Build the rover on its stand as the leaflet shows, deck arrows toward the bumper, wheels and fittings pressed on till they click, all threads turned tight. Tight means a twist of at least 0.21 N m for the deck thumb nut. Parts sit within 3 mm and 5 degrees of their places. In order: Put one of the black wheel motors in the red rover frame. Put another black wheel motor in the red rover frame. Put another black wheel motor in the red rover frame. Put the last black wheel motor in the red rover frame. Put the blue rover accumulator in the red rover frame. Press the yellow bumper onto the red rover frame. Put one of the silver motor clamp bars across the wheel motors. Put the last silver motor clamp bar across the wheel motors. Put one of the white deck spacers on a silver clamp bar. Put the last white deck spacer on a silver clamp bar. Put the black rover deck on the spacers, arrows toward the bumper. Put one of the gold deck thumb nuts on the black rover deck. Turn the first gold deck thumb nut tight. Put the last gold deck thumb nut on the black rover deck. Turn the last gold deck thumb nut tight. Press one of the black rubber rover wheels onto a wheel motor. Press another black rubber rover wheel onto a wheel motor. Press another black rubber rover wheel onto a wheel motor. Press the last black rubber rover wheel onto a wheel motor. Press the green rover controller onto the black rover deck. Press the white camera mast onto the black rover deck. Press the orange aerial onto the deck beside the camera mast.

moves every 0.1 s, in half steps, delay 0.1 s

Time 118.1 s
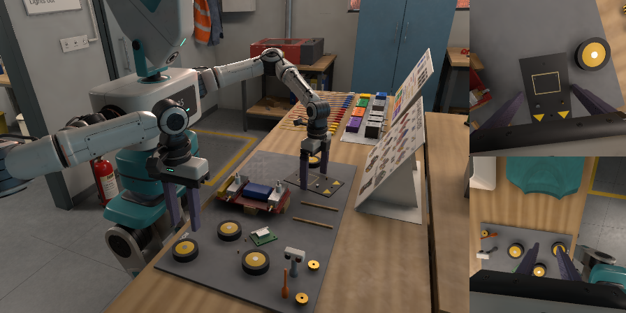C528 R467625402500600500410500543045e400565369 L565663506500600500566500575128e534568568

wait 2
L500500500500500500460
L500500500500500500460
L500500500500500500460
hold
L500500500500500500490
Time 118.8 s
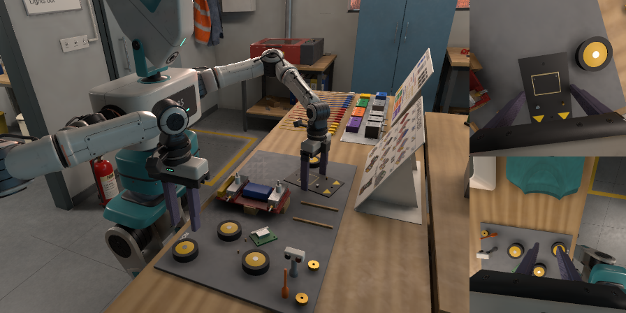C528 R467625402500600500410500543045e400565369 L565663506500600500566500575115e534568568

L500500500500500500490
L500500500500500500490
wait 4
L500490500
L500478500
L500458500e495476503
L500438500
L499412498
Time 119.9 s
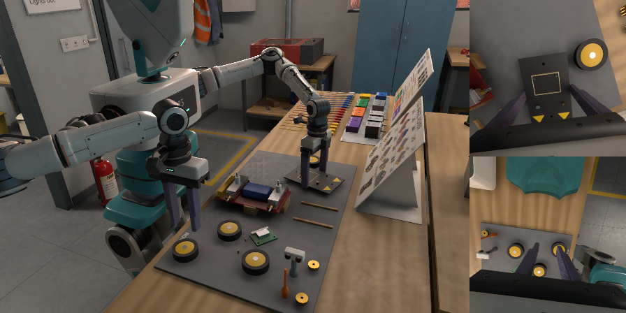C528 R468625402500600500410500543045e400565369 L565657506500600500566500575115e532564569

L496398497501506502500
L483408493501526502500e488462503
L470430483500546500500e489468501
L461458479500558500500e494482496
L461482479502562499500e497492495
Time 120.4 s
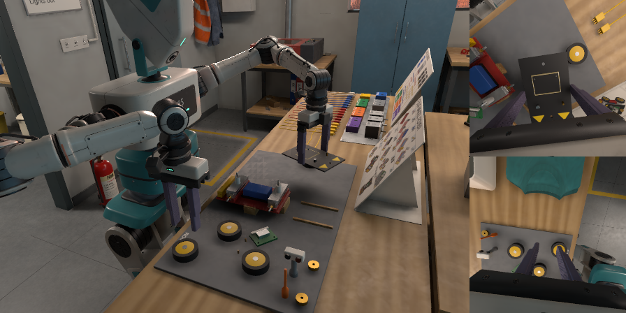C528 R467625402500600500410500543045e400565369 L560634503500600500582500557115e530556571

L462494481500562500500e502500495
L462498481500562500500e502500495
L459500480501560502500e502500490
L460500477501560502500e502502490
L461500479498562501500e502502490
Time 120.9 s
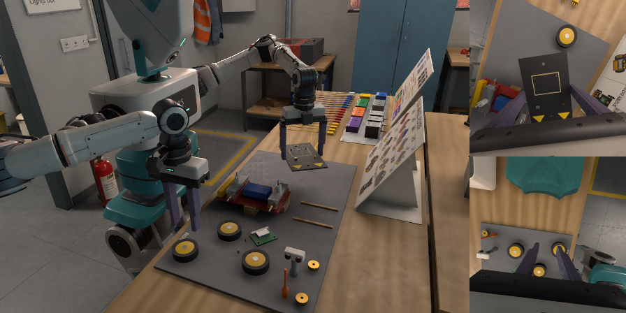C528 R467625402500600500410500543045e400565369 L550633497500600501600500501115e530556568

L461500479498562501500e503502492
L459500480498560501500e503502488
L459500480500560500500e504502485
L461500479500562500500e503502483
L461500479500562500500e503502483
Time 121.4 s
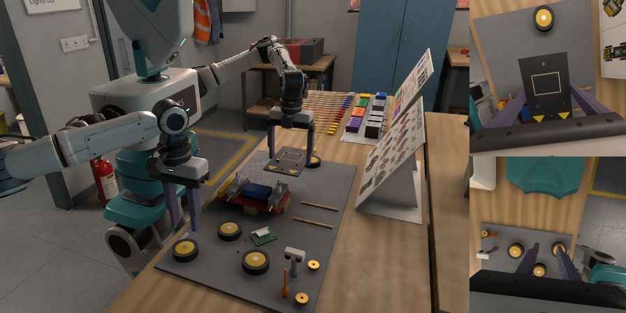C528 R468625402500600500410500543045e400565369 L539633491500600500584500445115e531556565

L461500479500562500500e503502483
L461498479500562500500e504502480
L459500480501560502500e504502480
L461500479498560501500e501500479
L462500481498562501500
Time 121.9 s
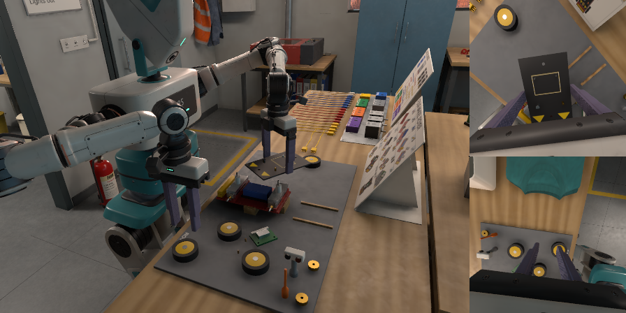C528 R468625402500600500410500543045e400565369 L528634485500600500539500408115e532556559

L461498479500562500500
L459500480500560500500
L461500479500560500500
L465500481500558500500e500502473
L467502482500552500500e500500476
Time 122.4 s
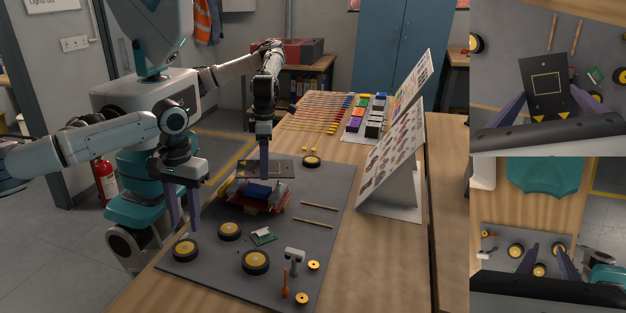C528 R467625402500600500410500543045e400565369 L517634480500600500481500402115e532558552

L476510487498536501500e500504482
L486516493499520503500
L495510498501508502500
L500504500500502500500
hold
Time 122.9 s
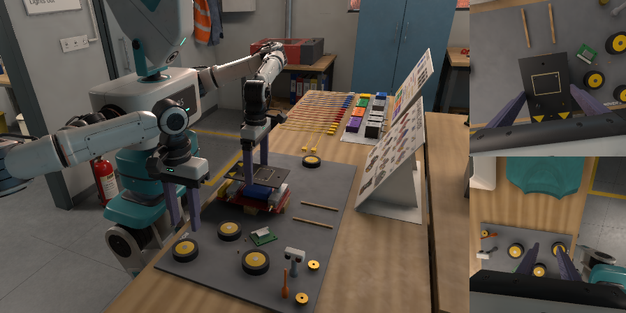C528 R468625402500600500410500543045e400565369 L513636477499600500458500409115e533559549

hold
L500498500
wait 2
L498502501
L498506501
L498510501
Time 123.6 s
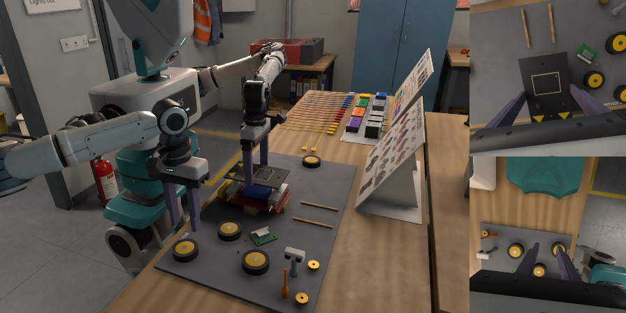C528 R467625402500600500410500543045e400565369 L513637477500600500458500409115e533559549

L500508500
L500508500
L500508500
L498506501500502500500
hold
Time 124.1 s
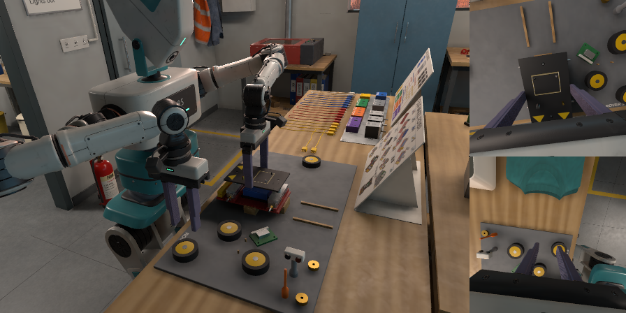C528 R468625402500600500410500543045e400565369 L513639478500600500457500410115e533561549

hold
hold
L500512500
L500524500
L500518500
hold
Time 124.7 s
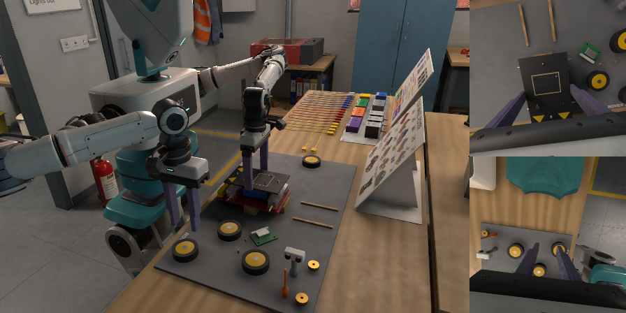C528 R468625402500600500410500543045e400565369 L513642478500600500457500410115e534562549

hold
L500502500500500500513
hold
hold
hold
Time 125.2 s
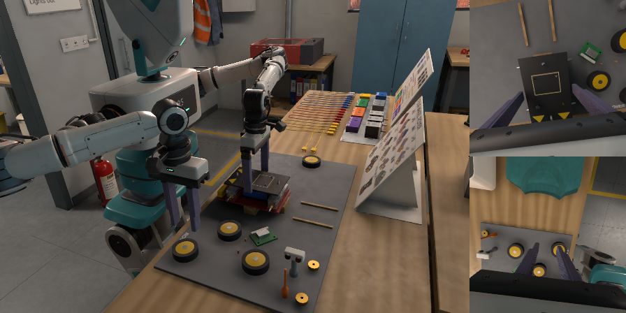C528 R467625402500600500410500543045e400565369 L513643478500600500457500410128e534563549

hold
hold
R524504500500500500504 L503474505
R554510501 L506452517
R582516501 L516454552e493476559
R601518503e590472512 L526468587
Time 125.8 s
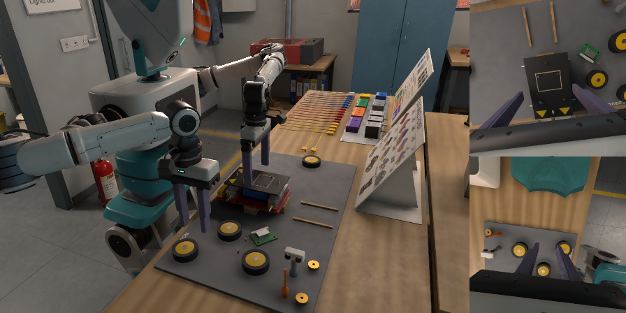C528 R478627402499600500410500543045e411561370 L514635483500600500457500410128e533559555

R614520503e603476520 L534474608
R621522502e608486526 L536476613
R623524501e606496531 L535478616
R623524501e606504540 L535480616
R624522501e602512547 L536480612
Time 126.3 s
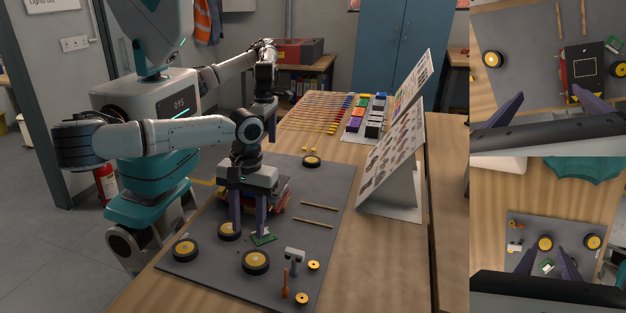C528 R510633403499600500410499543049e440558378 L523629514500600499457499410128e525562589

R622522500e602520556 L533480602
R620526500 L526484583
R611532500500498496500 L519490564
R584544500 L513492540
R555556498499500498500 L508496521
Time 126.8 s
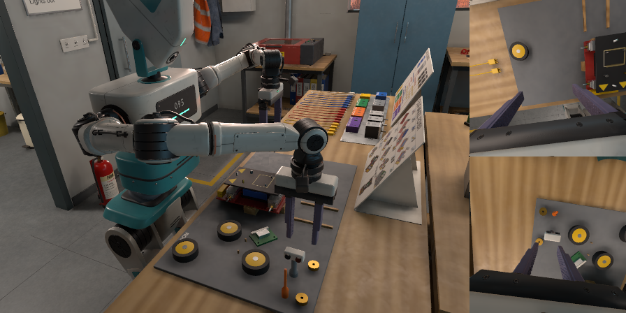C528 R540642403499600501409499542049e466568395 L529625534500600499457499410128e514569607

R531564496 L503498507
R516564497
R505550497
R502534499
R500516500
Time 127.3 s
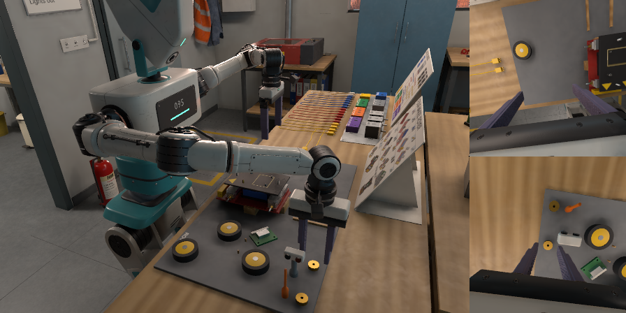C528 R544656403499600500409499542049e470576399 L530625535500600500457500410128e513569607

hold
R500500500
hold
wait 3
R498520501
R498536501
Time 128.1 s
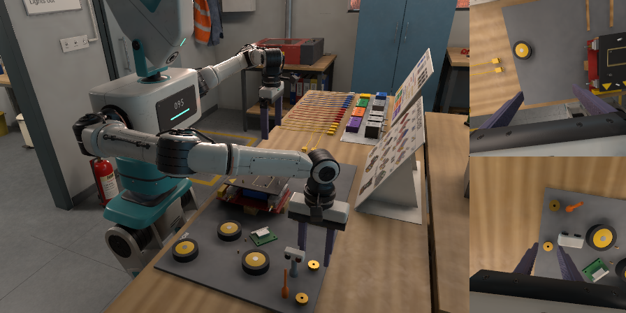C528 R544658403500600500409500542049e470577399 L530625535500600500457500410128e513569607

R498534501
R502518499
hold
hold
R500500500500500500460
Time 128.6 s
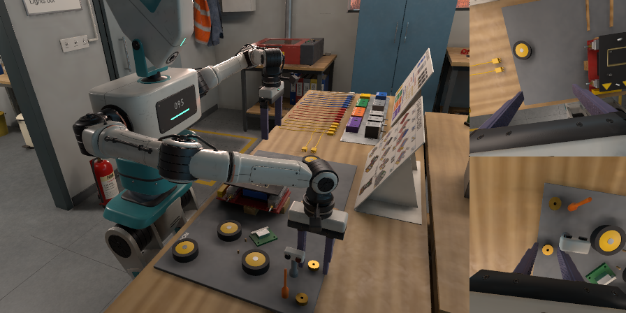C528 R544663403500600500409500542049e471580399 L530625535500600500457500410128e513569607

R500500500500500500460
R500500500500500500460
hold
hold
R500500500500500500470
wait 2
R500490500
R499480503500498500500
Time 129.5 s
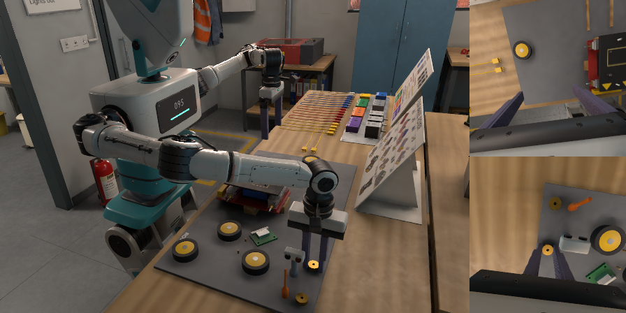C528 R544663403500600500409500542026e471580399 L530625535500600500457500410128e513569607

R496472515500488500500
R492470535500474500500
R490468553500458500500
R485468567500448500500
R483466572500444500500e497466504
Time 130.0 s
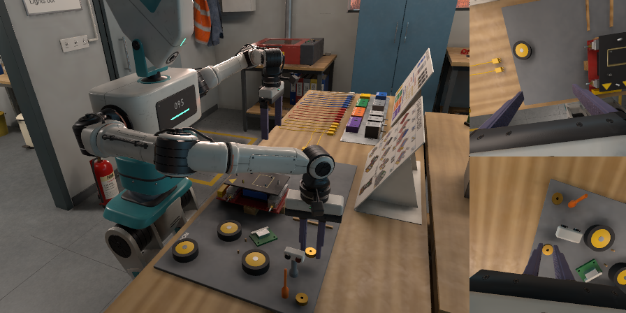C528 R542655412500600500402500519026e469574398 L530625535500600500457500410128e513569607

R482466573501442502500
R483466575501440502500
R485468576501442502500
R485468576500442500500
R484468574502442499500
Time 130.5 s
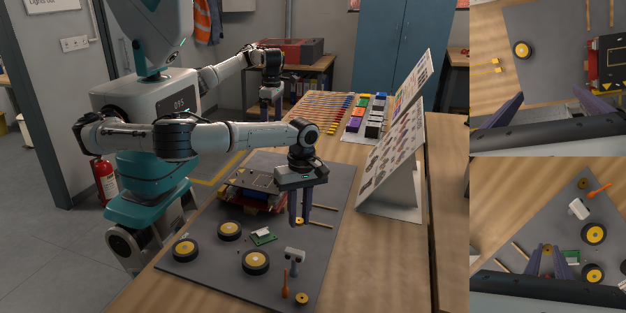C528 R537646433500600500407500464026e470567402 L530625535500600500457500410128e513569607

R483466575503442501500
R483468575501442502500
R484468574500442500500
R484466574500442500500
R484466574500442500500
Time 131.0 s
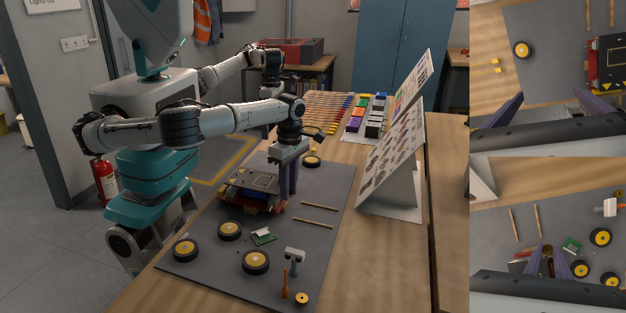C528 R533637453500600500440500420026e473563408 L530625535500600500457500410128e513569607

R485470571500444500500
R487486561500452500500
R489502547501462502500
R493516528501478502500
R498522510e503504505
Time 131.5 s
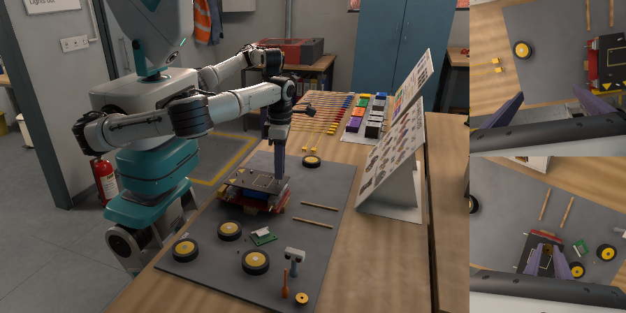C528 R529633469500600500481500402026e477563416 L530625535500600500457500410128e513569607

R501516502
hold
hold
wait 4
R497504499
R496508500499500498500
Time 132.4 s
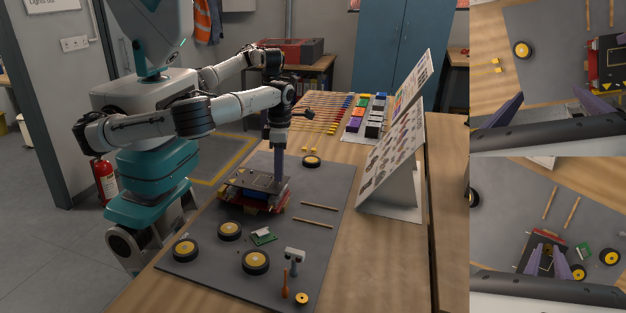C528 R529636470500600500482500402026e477563416 L530625535500600500457500410128e513569607

R497510499
R499508498
R500508500
R500508500
R500506500
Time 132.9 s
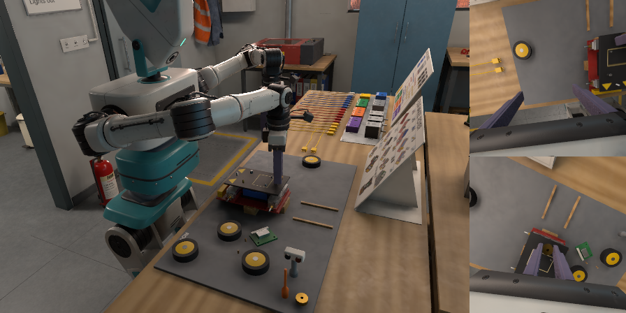C528 R529638470500600500482500402026e477564415 L530625535500600500457500410128e513569607

hold
hold
R500508500
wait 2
R501508502
hold
R502508499
R499508498
R499506498
R498506501
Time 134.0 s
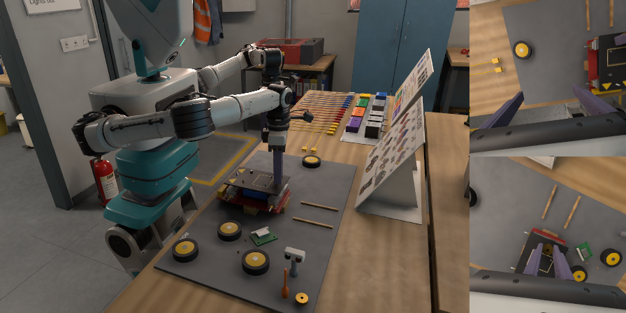C528 R529638470501600500482500402026e477564415 L530625535500600500457500410128e513569607

R498508501
hold
R496508502
R497508504
R500508504
hold
L501500502
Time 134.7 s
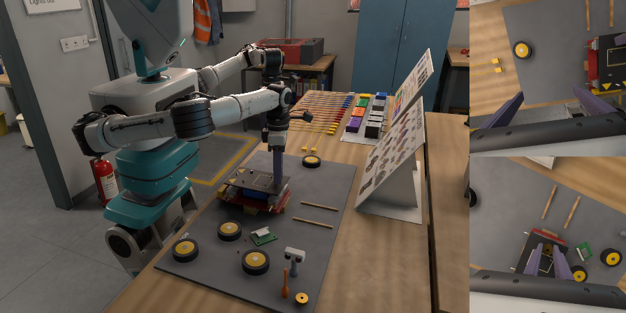C528 R529638470501600500482500402027e477564416 L530625535500600500457500410128e513569607

hold
R500500500
R500504500
R500508500
R500508500
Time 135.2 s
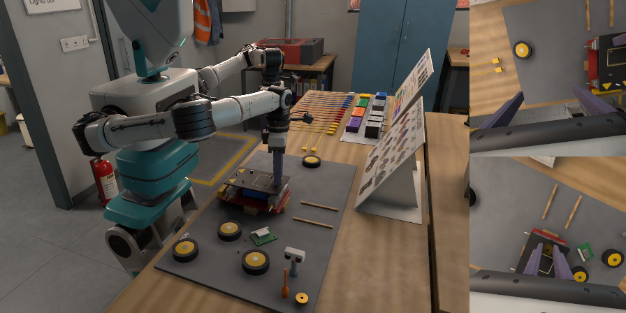C528 R529640470500600499482500402026e477565416 L530625535500600500457500410128e513569607

R500508500
R500510500
R500512500
hold
R500510500
R500508500498500501500
hold
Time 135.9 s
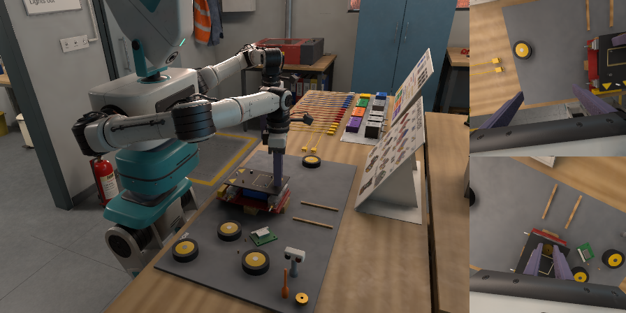C528 R529640470500600499482499402026e477565416 L530625535500600500457500410128e513569607

hold
R500500500500500500500
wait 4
R500502500
hold
R500502500501500502500
hold
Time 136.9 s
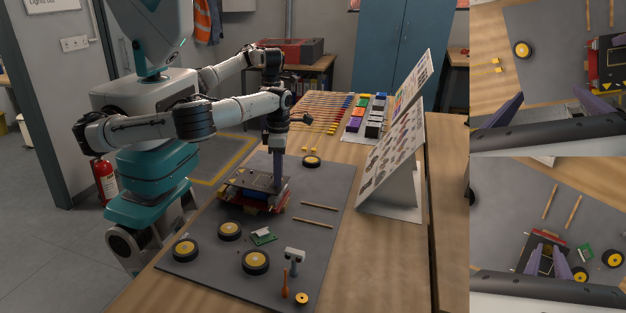C528 R529640470500600499482499402026e477565416 L530625535500600500457500410128e513569607

hold
R500502500500546500500
R500502500500592500500
R500502500500610500500
R500502500502610499500
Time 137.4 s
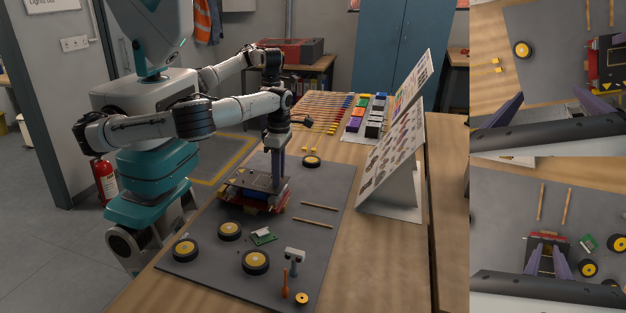C528 R529640470500600500441499419026e477564416 L530625535500600500457500410128e513569607

R500502500500610500500e495482504
R500502500500610500500
R500502500499610498500 L500500500
R500502500500610500500
R500502500500610500500
